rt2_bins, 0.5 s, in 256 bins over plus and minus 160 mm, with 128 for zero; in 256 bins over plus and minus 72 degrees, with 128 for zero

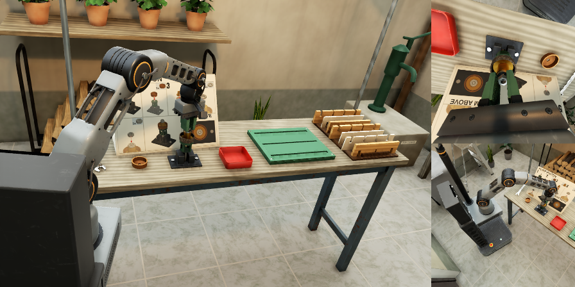R 527 -278 160, 0 0 -100, -60 80 0, 16. Base. Camera -586 -261 778, 85 -10 -52, -4 -99 12

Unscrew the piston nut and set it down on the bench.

0 128 128 129 128 128 235 229 128 128 128
